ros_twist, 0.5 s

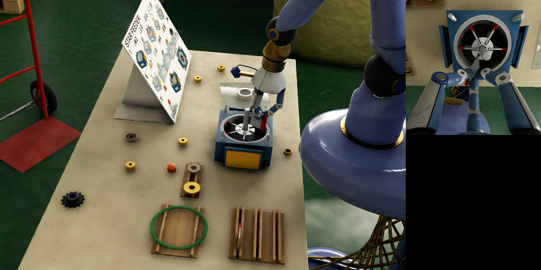R 352 0 138, 9 3 -100, -30 -95 -6, 1, tips 0 -11 145, 6 4 143, -6 4 143. Base. Camera 167 1191 980, 22 -76 -61, -95 -31 4

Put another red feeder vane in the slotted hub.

twist: {linear: {x: 0.001, y: -0.004, z: -0.023}, angular: {x: 0.00, y: 0.00, z: 0.00}}
gripper: {position: 0.000}
thumb: {thumb_x: 0.000, thumb_y: 0.000, thumb_z: 0.000}
index: {index_x: 0.000, index_y: 0.000, index_z: 0.000}
middle: {middle_x: 0.000, middle_y: 0.000, middle_z: 0.000}
cmd_vel: {linear: {x: 0.000, y: 0.000}, angular: {z: 0.000}}
